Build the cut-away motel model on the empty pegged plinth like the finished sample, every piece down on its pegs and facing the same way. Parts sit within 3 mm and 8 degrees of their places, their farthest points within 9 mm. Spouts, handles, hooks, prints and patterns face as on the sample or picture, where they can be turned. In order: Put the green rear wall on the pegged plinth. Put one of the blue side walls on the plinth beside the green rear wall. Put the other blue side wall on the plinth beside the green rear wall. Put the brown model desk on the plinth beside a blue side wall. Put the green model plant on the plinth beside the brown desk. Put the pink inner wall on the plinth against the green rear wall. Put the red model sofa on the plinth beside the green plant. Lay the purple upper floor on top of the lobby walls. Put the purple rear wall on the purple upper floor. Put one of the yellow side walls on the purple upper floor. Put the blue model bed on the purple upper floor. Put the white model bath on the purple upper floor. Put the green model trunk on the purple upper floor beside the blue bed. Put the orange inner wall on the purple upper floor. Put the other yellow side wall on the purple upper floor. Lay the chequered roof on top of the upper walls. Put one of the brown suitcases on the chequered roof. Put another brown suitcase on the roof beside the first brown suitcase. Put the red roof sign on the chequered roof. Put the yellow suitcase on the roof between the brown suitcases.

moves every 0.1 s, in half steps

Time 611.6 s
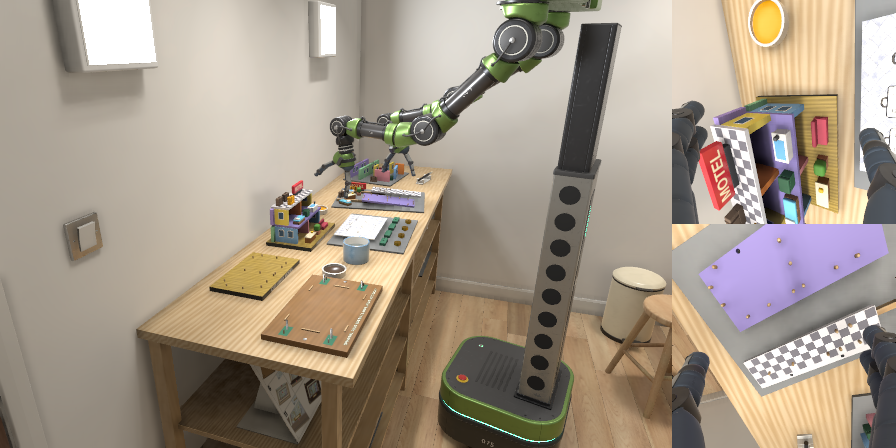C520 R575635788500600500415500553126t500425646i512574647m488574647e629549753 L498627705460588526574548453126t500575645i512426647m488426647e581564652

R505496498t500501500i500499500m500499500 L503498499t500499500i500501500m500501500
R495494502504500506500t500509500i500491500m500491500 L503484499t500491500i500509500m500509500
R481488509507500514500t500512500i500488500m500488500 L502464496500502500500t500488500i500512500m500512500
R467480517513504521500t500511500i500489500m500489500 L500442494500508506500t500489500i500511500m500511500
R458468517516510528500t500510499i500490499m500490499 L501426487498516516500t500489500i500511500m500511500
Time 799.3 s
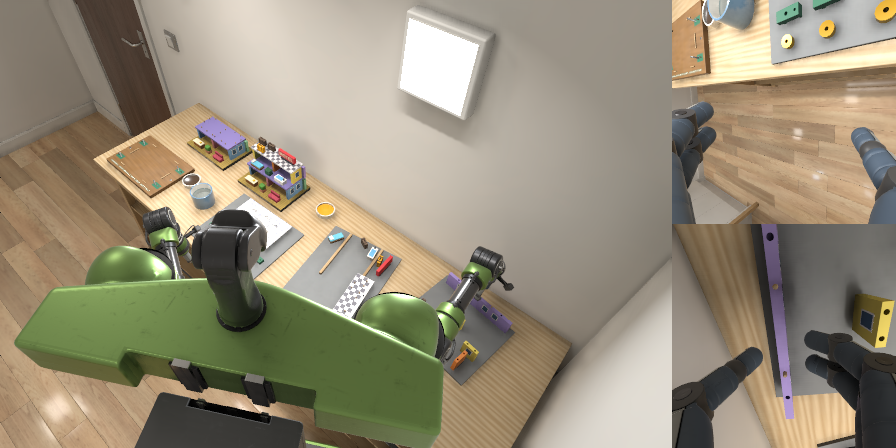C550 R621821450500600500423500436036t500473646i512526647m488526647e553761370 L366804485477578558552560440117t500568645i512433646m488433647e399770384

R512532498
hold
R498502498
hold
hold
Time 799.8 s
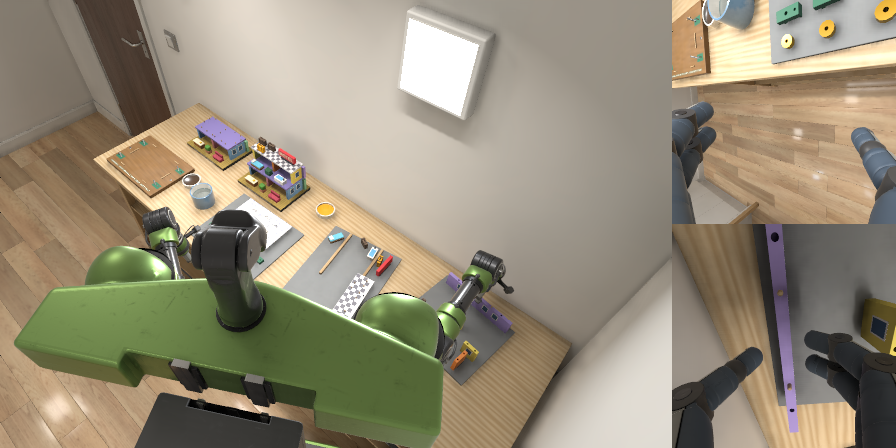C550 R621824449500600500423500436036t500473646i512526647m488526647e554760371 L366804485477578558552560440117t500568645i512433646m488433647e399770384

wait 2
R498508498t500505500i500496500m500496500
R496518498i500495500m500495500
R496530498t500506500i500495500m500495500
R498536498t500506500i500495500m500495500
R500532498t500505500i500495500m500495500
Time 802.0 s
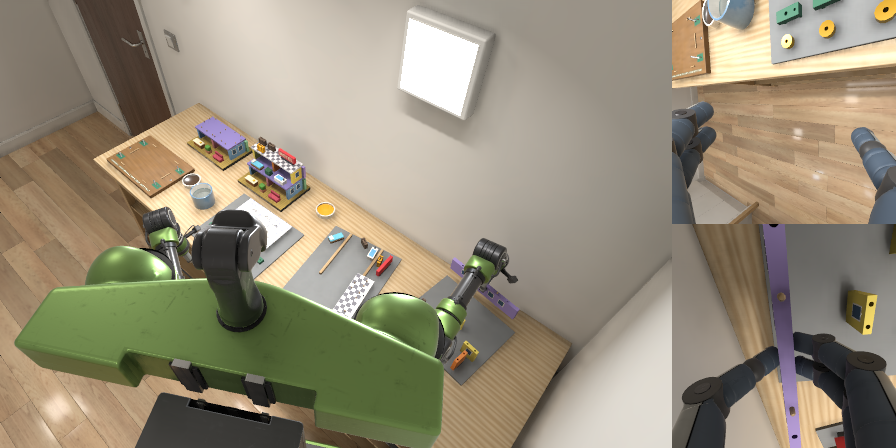C550 R620808451501600500424501435006t500490644i512513646m488513646e553761371 L366804485477578558552561440117t500568645i512433646m488433647e399770384

R476366520500498500500
R468370528i500481491m500481491
R458376538500496500500
R444388548498494502500
R434408558498492502500
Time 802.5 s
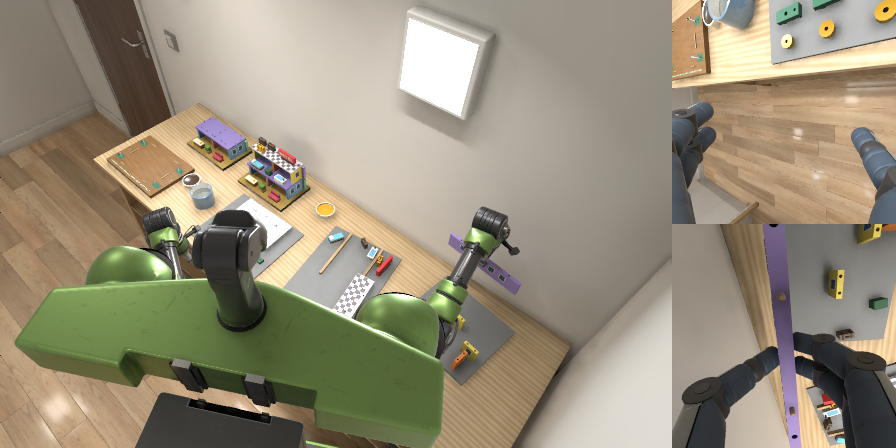C550 R613781457501600500425501434006t500490644i512513646m488513646e554756378 L366804485477578558552561440117t500568645i512433646m488433647e399770384

R426432564
R428460562500494500500
R438480552
R458490534502496500500
R478496516
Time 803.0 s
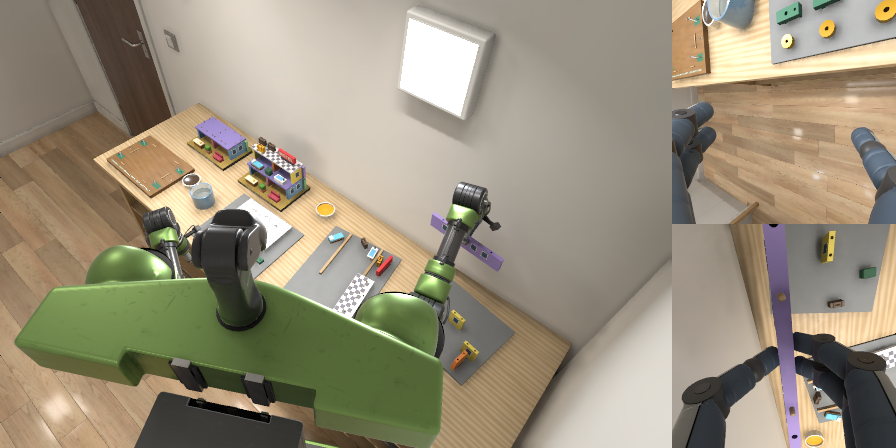C550 R599772470501600500428500431006t500490644i512513646m488513646e550751387 L366804485477578558552560440117t500568645i512433646m488433647e399770384

hold
hold
hold
hold
hold
B501502500
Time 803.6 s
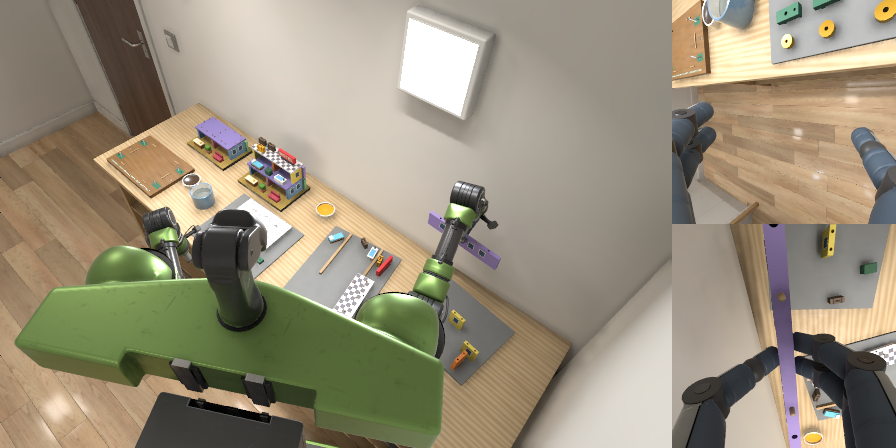C550 R598772471500600500428500430006t500490644i512513646m488513646e550751387 L366804485477578558552560440117t500568645i512433646m488433647e399770384

B503506500
B506510500
B508514500
B511518500
B513522500
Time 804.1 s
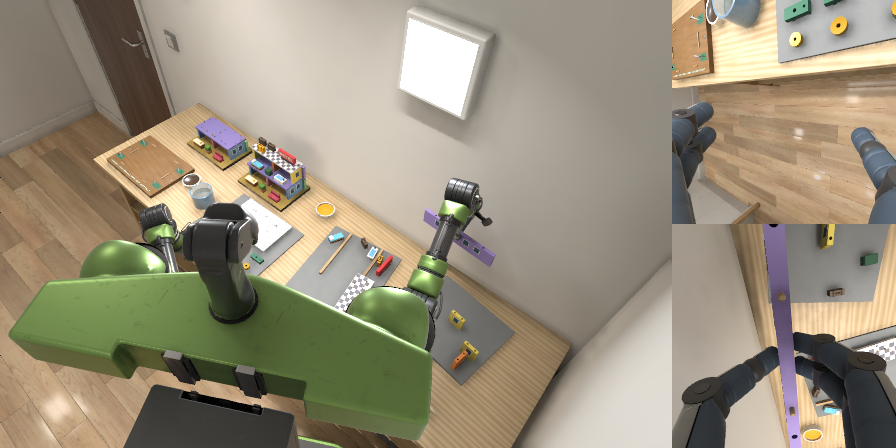C550 R595773474500600500428500430006t500490644i512513646m488513646e545751391 L363804488477578558552561440117t500568645i512433646m488433647e395770388

B516526500
B517530500
B520534500
B522537499
B524540499
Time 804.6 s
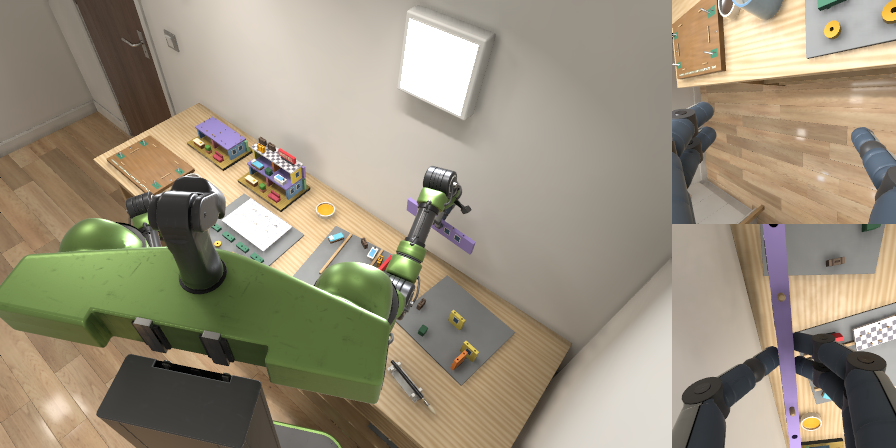C550 R580772487500600500428500430006t500490644i512513646m488513646e532751403 L348804501477578559552561440117t500568645i512433646m488433647e381770401

B525543500
B527547500
Rt500520490i500480490m500480490 B530550500
B531553500
B533555500
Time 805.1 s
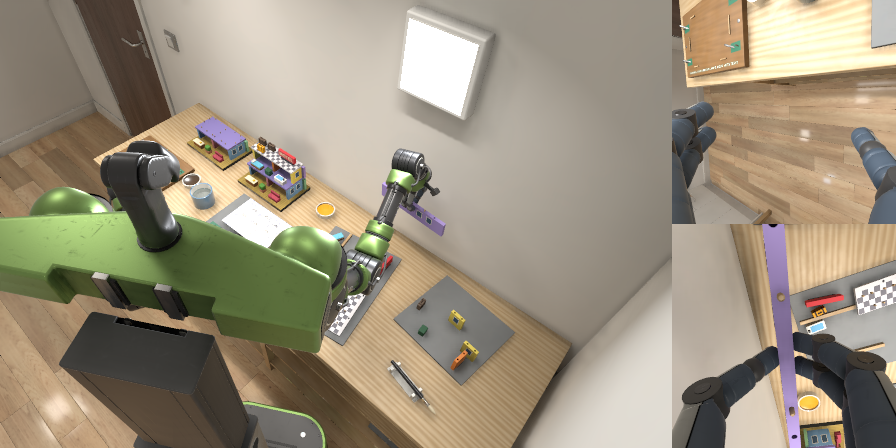C550 R559772506500600500428500430006t500490644i512513646m488512646e511751422 L327804521477578559552561440117t500568645i512433646m488433647e360770420

B534558499
B535560499
B536562500
B537563500
B539565500
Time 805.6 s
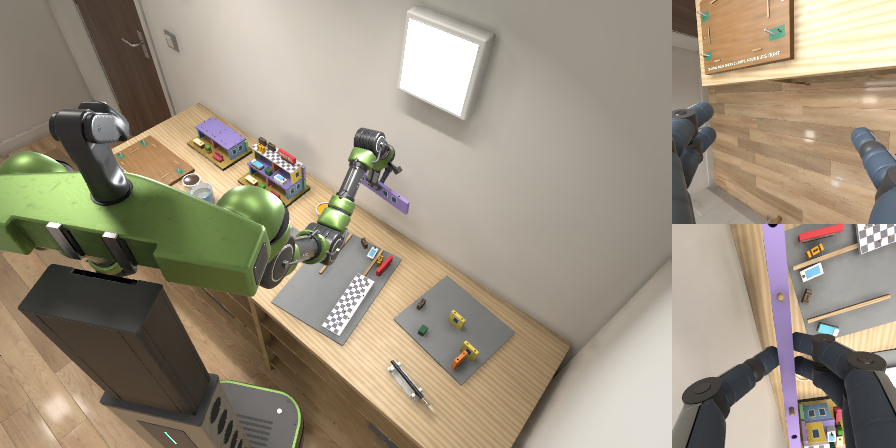C550 R533772530500600500428500431006t500490644i512512646m488512646e484751446 L301804545477578559552561440117t500568645i512433646m488433647e334770444

B539567500
B540568500
B540568499
B540568499
B540569500
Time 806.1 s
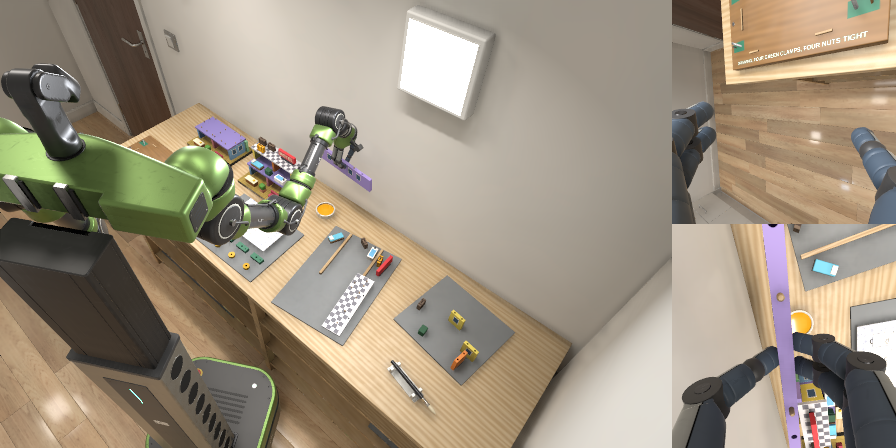C550 R503772557500600500428500431006t500490644i512512646m488512646e454751473 L271804572478578559552560439117t500568645i512433646m488433647e304770471

B541569500
B541569500
B540568499
B539568500
B539567500
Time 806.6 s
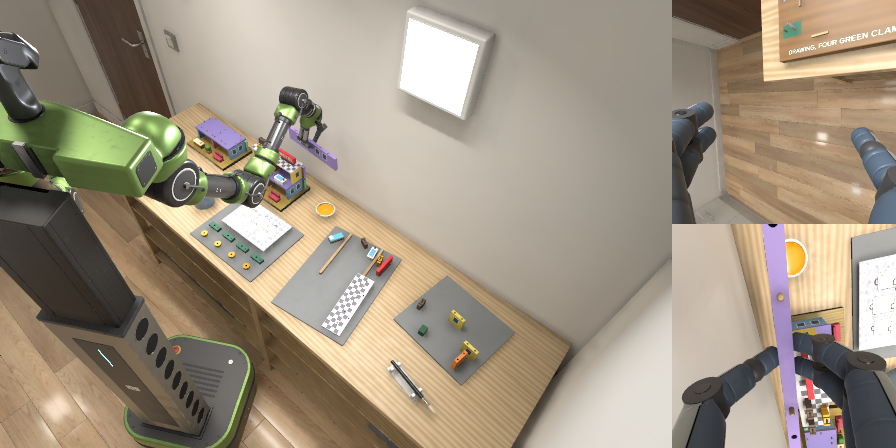C550 R473772584500600500428500431006t500490644i512512646m488512646e424751500 L241804600478578558552560439117t500568645i512433646m488433647e274770499

B539565500
B538563499
B537562499
B535560500
B534558500
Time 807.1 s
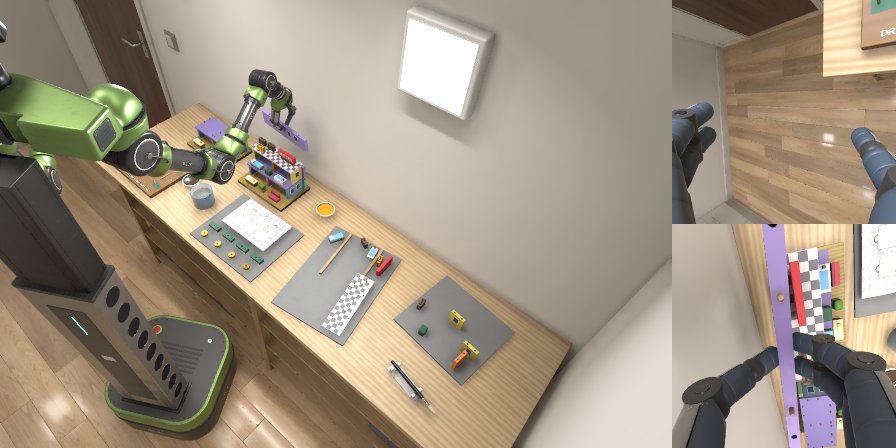C550 R445772609500600500428500431006t500490644i512512646m488512646e396751526 L213804625478578559552560439117t500568645i512433646m488433647e246770524

B532556500
Rt500519491 B531554500
B530550500
B528547500
B526544499
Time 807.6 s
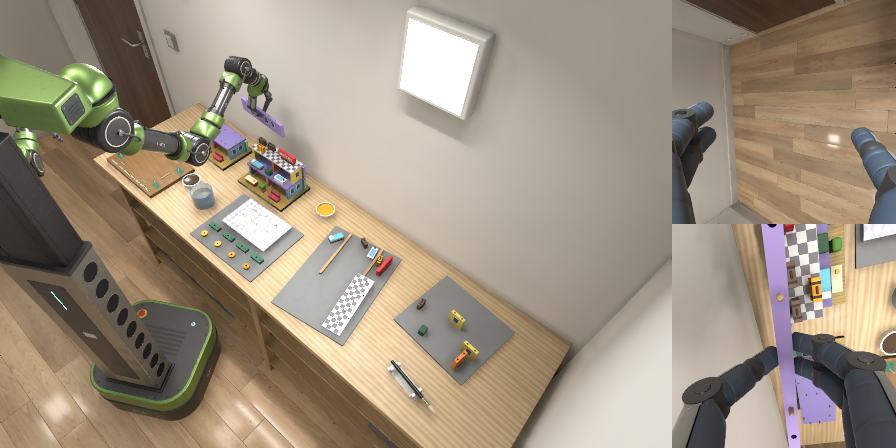C550 R422772630501600500428501431006t500489644i512512646m488512646e373751547 L190804646478578559552560439117t500568645i512433646m488433647e223770545

B524541499
B522537500
B520534500
B518530500
B516527500
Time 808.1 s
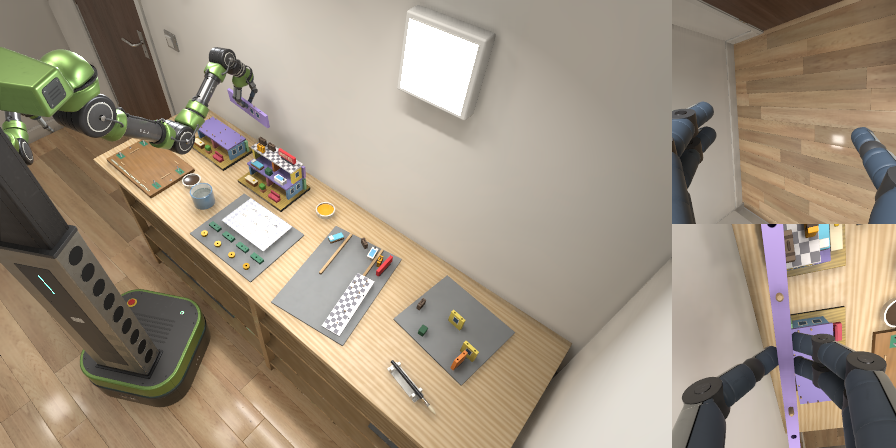C550 R406772645500600500428501431006t500489644i512512646m488512646e357751561 L174804661478578559551560439117t500568645i512433646m488433647e207770560

B513523500
B511519500
B508514500
B506510500
B503506500
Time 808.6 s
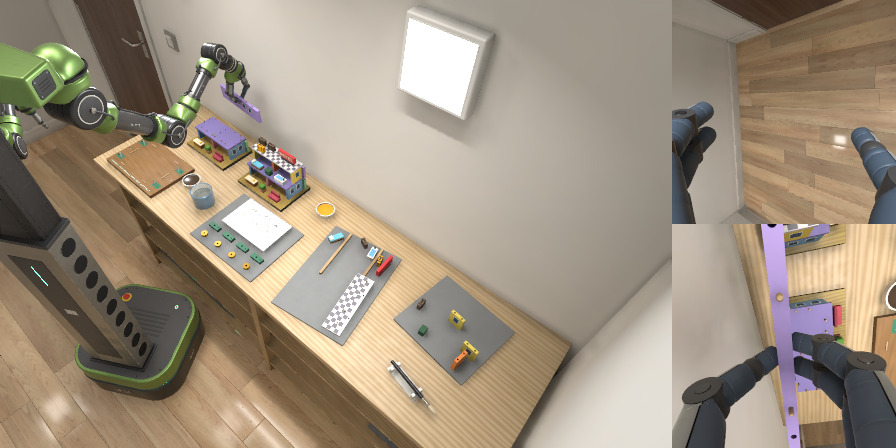C550 R398772652501600500428501431006t500489644i512512646m488512646e349751568 L166804668478578559552560439117t500568645i512433646m488433647e199770567

hold
hold
hold
hold
hold
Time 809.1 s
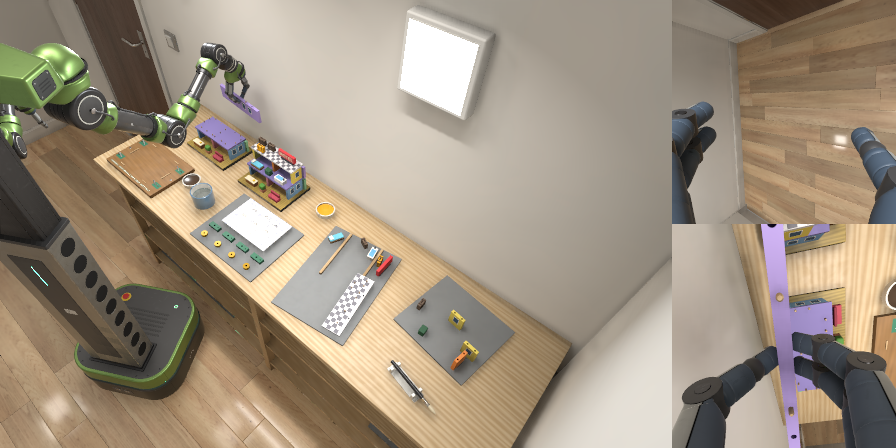C550 R398772652500600500428500431006t500489644i512512646m488512646e349751569 L166804668478578559551561439117t500568645i512433646m488433647e198770567

hold
hold
hold
hold
R486498508500498500500
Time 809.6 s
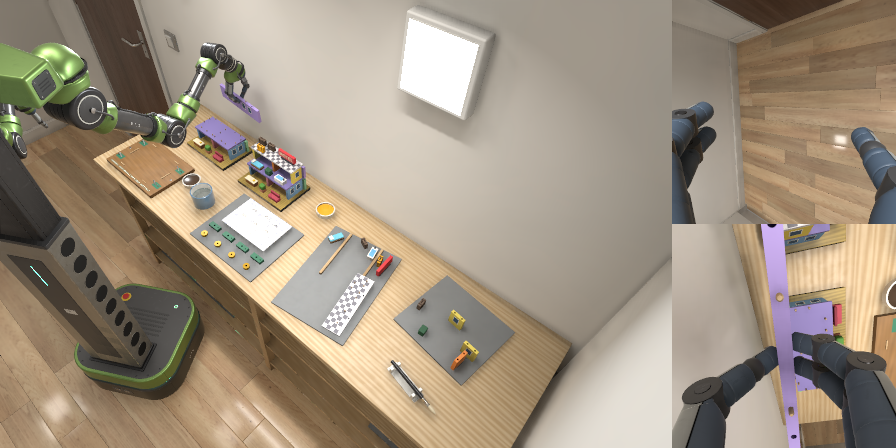C550 R398772652500600500428500431006t500489644i512512646m488512646e349751569 L166804668478578559551560439117t500568645i512433646m488433647e198770567

R472498524498498502500
R450502544496496504500
R434508556496494504500
R424526564496494504500
R420542564496494504500
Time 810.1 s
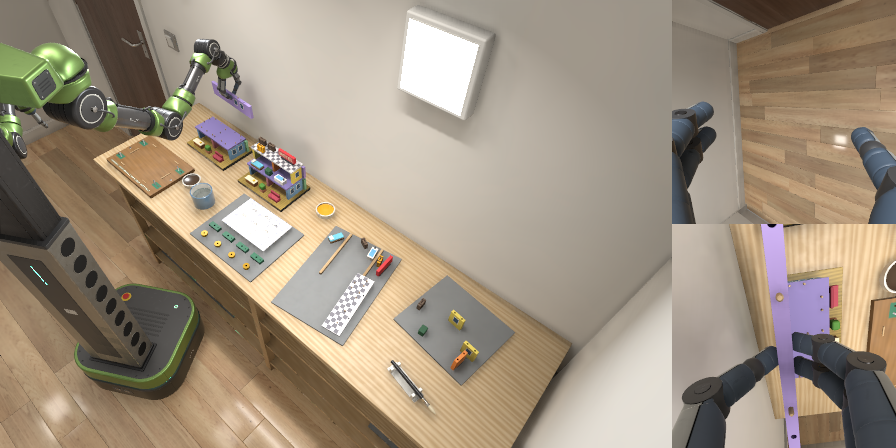C550 R386775663498600498430497429006t500489644i512512646m488512646e345747574 L166804669478578559551560439117t500568645i512433646m488433647e198770567

R428564558496494504500
R438582548496494504500
R454598536498496504500
R466606526
R480606514
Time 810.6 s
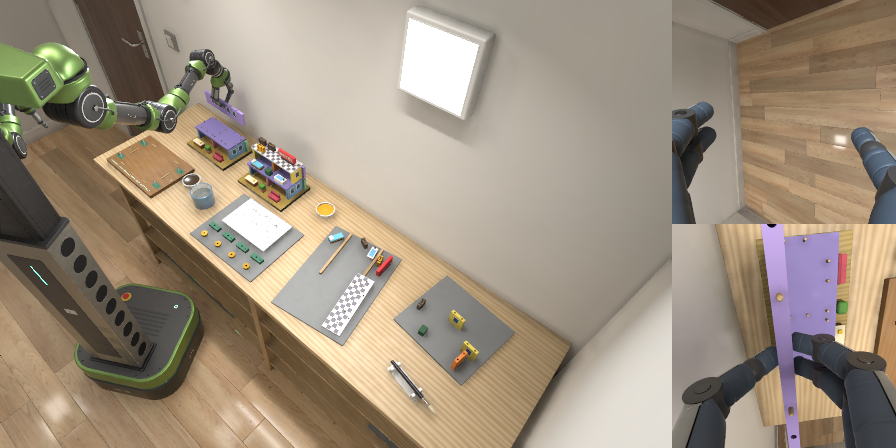C550 R375794672495600494432493427006t500489644i512512646m488512646e341744579 L166804669478578559551560439117t500568645i512433646m488433647e198770567

R488600508
R494582502
R496560498
R500534496
R500514496500500500500t500518491
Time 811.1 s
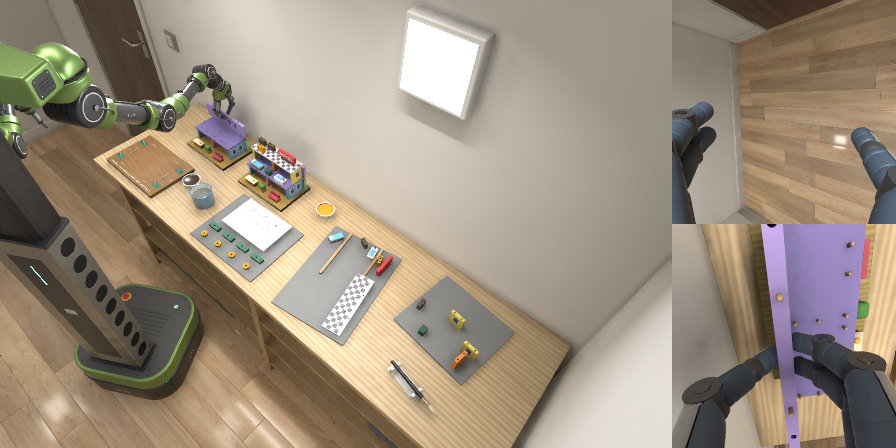C550 R374809673495600495432493427006t500489644i512512646m488512646e340744580 L166804668478578559551560439117t500568645i512433646m488433647e198770567

hold
hold
hold
R500502496502498500500
R500508496
R500512496
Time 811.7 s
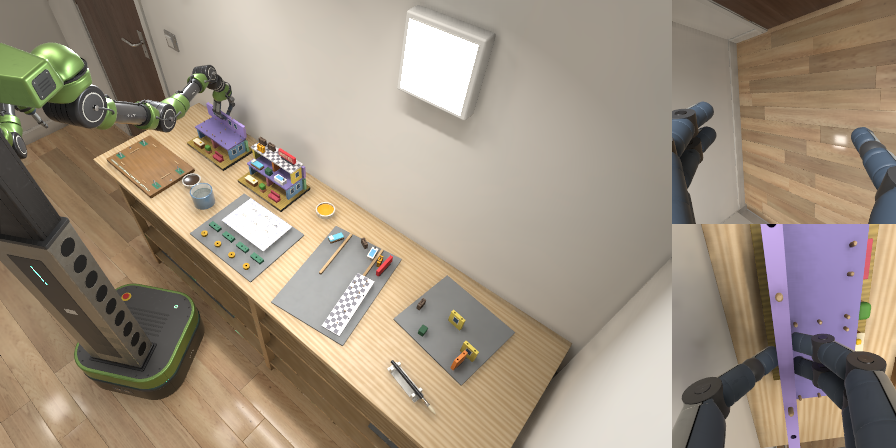C550 R374810673495600495433493426006t500489644i512512646m488512646e340744580 L166804668478578559551560439117t500568645i512433646m488433647e198770567

R500512498502500498500
R500514498
R500516496
R500516494500500500500
R500512494
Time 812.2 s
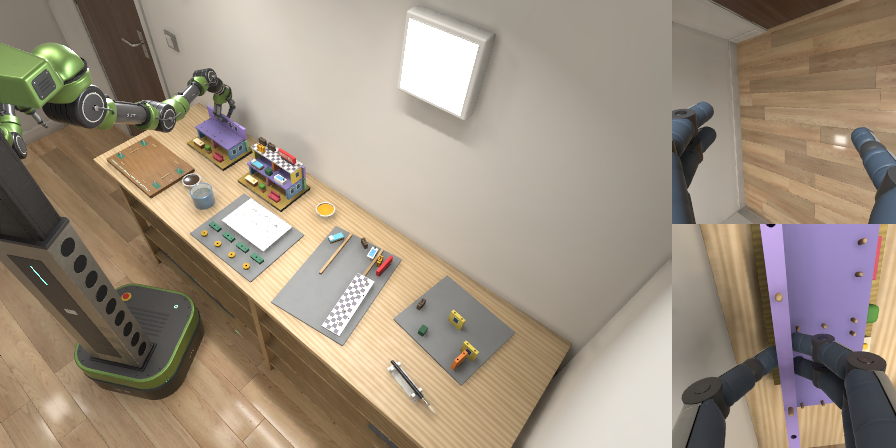C550 R374813673496600496433494426006t500489644i512512645m488512645e340744580 L166804668478578559551560439117t500568645i512433646m488433647e198770567

hold
Rt500520491i500480490m500480490
Rt500520490
Rt500521490m500479490
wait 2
R500506496t500511496i500489496m500489496
R500504496t500500499i500499500m500499500
R500502498t500499500i500501500m500501500
